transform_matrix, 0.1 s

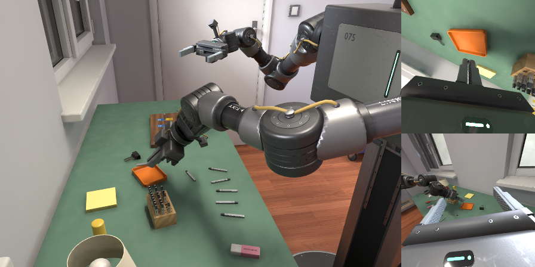R 412 -446 298, 81 58 -7, 59 -81 4, 110. L 623 -184 70, 55 -38 -74, 21 92 -32, 5. Camera 707 550 527, -27 -85 -45, -95 30 -1
right matrix: 0.034 0.588 0.808 0.412 0.072 -0.808 0.585 -0.446 0.997 0.039 -0.070 0.298; gripper: 0.110
left matrix: -0.805 0.212 0.554 0.623 -0.020 0.924 -0.382 -0.184 -0.593 -0.319 -0.739 0.070; gripper: 0.005

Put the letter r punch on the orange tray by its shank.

right matrix: 0.033 0.588 0.808 0.412 0.072 -0.808 0.585 -0.446 0.997 0.039 -0.070 0.298
left matrix: -0.702 0.489 0.518 0.624 0.285 0.859 -0.425 -0.196 -0.653 -0.151 -0.742 0.056; gripper: 0.000
